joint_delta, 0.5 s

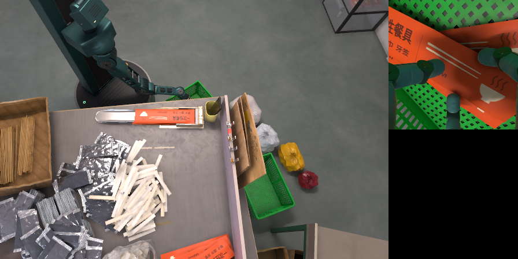R joints -44 19 55 120 41 77, 502 274 62, 32 1 -95, -95 -3 -32, 55, tips 0 -20 147, 36 21 152, -40 23 153. Torso joints 36. Camera 961 -468 1862, -20 33 -92, 79 61 5

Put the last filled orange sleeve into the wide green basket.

R500506476483492523485t500500500i479488492m524486493
